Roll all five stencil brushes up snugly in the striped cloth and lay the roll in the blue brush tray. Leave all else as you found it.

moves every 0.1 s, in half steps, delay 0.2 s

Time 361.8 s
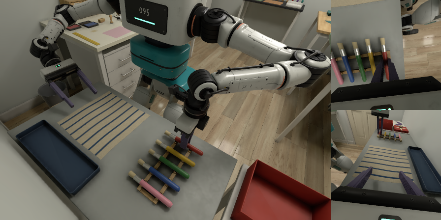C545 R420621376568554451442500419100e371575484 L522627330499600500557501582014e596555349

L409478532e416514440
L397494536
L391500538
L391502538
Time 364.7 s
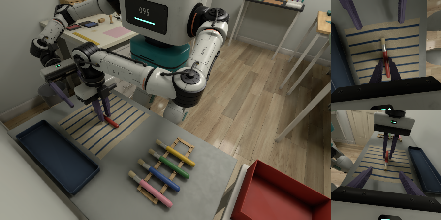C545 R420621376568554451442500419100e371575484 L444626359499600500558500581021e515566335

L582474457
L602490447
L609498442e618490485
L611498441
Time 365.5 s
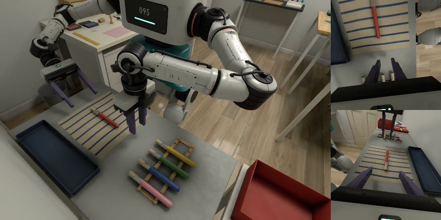C545 R420621376568554451442500419100e371575484 L482618338499600500557501582039e554561329

L601500448
L588506455
L567514463499498498500
L550518473
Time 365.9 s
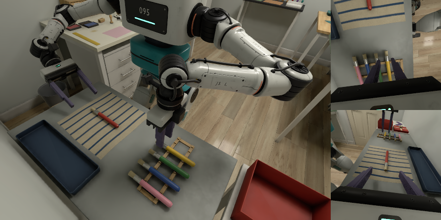C545 R420621376568554451442500419100e371575484 L505618326499600500557500582039e578558336

L528512484
hold
hold
hold
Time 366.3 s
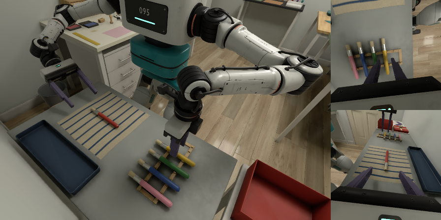C545 R420621376568554451442500419100e371575484 L514621321499600500556500583039e587557342

L500516500
L500530497500502500500
L500534497
L500530500
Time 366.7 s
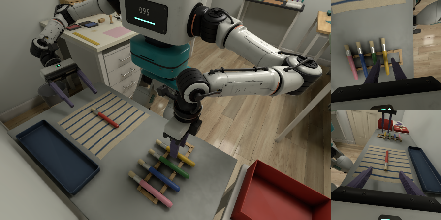C545 R420621376568554451442500419100e371575484 L515623321500600500557500582039e587557342

L500522500
L500512500500500500460
hold
hold
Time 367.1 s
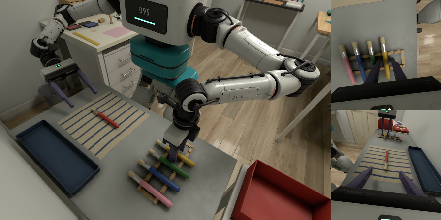C545 R420621376568554451442500419100e371575484 L515629320500600500557500582039e587559342

hold
hold
hold
hold
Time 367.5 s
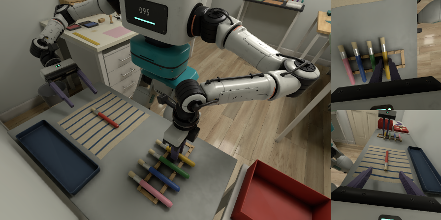C545 R420621376568554451442500419100e371575484 L514629321500600500557500582015e587559342

hold
L500496500
L500476500
L495454504
L473448520e478484484
L446456538e457492472
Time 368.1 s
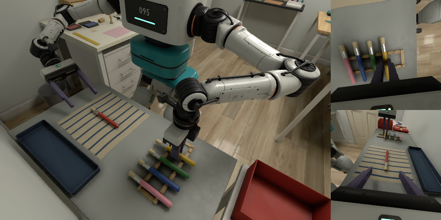C545 R420621376568554451442500419100e371575484 L514627320500600500557500582014e587558342

L425476550
L412496560
L408502560
L407502563
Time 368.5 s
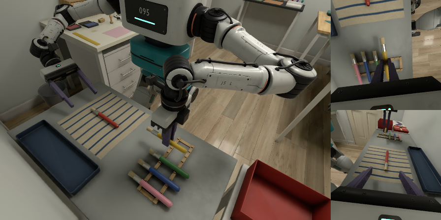C545 R420621376568554451442500419100e371575484 L504618328500600500557500582014e578557337

L407502563
L407502563501502502500e398506483
L406502562
L407502563
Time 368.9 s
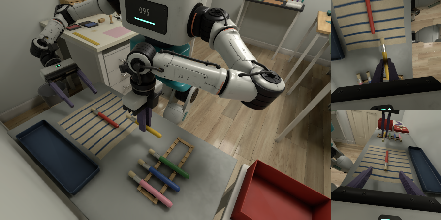C545 R420621376568554451442500419100e371575484 L486618340500600500557500582014e556561330

L407502563
L411504561
L420512554
L435522543
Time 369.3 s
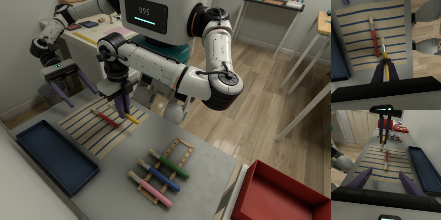C545 R420621376568554451442500419100e371575483 L462619356501600500558500582014e532563330

L462540526
L487550509
L500540500501502502500
L502526499
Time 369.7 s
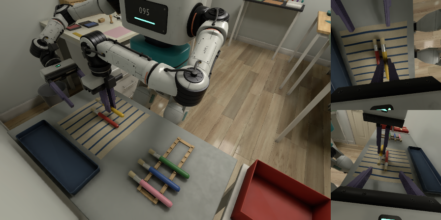C545 R420621376568554451442500419100e371575484 L448624365501600500558500582014e516566334

L500512500
hold
hold
L502500499500500500510
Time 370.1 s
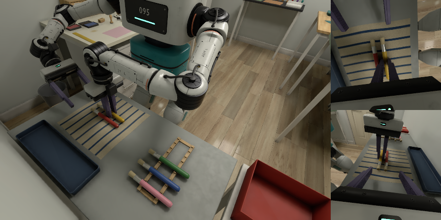C545 R420621376568554451442500419100e371575484 L448630366500600500559500581014e517569335

L502500499500500500507
L500500500
hold
hold
hold
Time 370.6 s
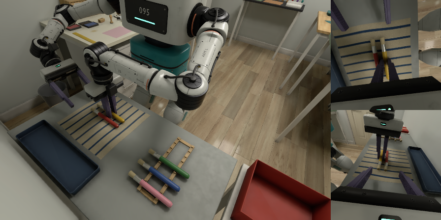C545 R420621376568554451442500419100e371575484 L448630365500600500559500581023e517569335

L500496500
L500472500e495480496
L503450498500500500518e501470492
L523446481e522470486
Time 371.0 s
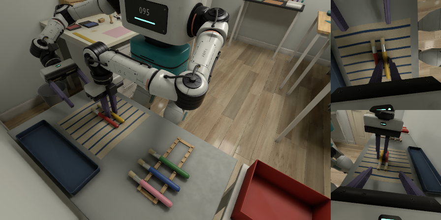C545 R420621376568554451442500419100e371575484 L448630365500600500559500581021e517569335

L546456458
L570476436500498500500
L586492422
L594498416
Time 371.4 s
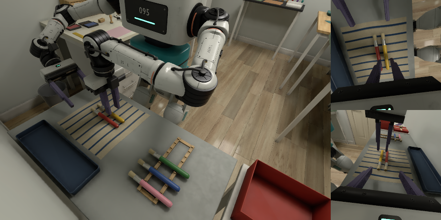C545 R420621376568554451442500419100e371575484 L454620361500600500558500581039e523563331

L594498416
L593498417499498498500
L593498417
L594498416
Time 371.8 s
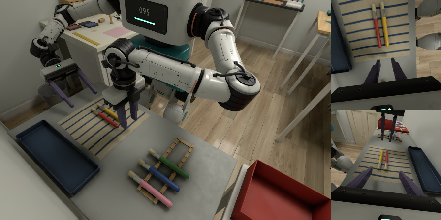C545 R420621376568554451442500419100e371575484 L474618343499600500558500582039e548562329

L592498415e584482523
L583502424e572482524
L575506433499498498500
L560514446
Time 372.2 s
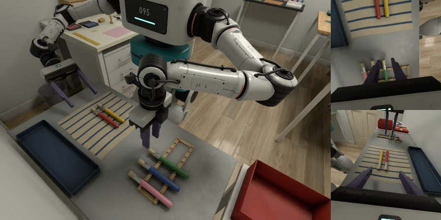C545 R420621376568554451442500419100e371575484 L494618324499600500557500582039e569559333

L543518461
L523512481
hold
L500500500
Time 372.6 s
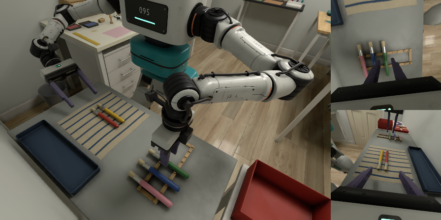C545 R420621376568554451442500419100e371574484 L508620312499600500557500582039e579558337

hold
L500502500
L500514500
L499528498
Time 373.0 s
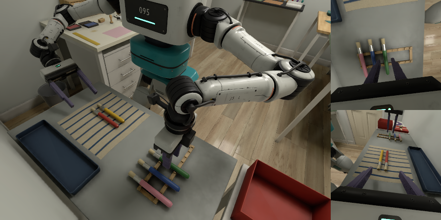C545 R420621376568554451442500419100e371574484 L509621311500600500557500582039e579558337

L499532498
L500530500
L500522500
L500512500
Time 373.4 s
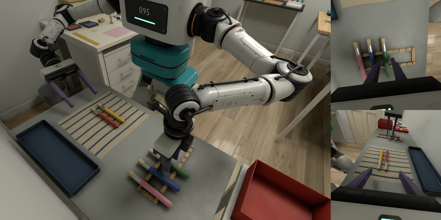C545 R420621376568554451442500419100e371574484 L508627311500600500556500583039e579559337

L500504500
hold
L500500500500500500460
hold
hold
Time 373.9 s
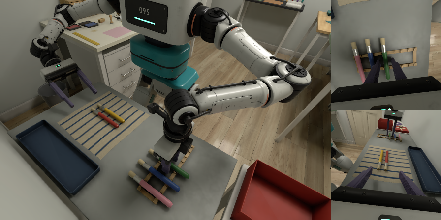C545 R420621376568554451442500419100e371574484 L509629311500600500557500583039e579560337

hold
hold
hold
R503502498 L500496500
R516504488 L500476500
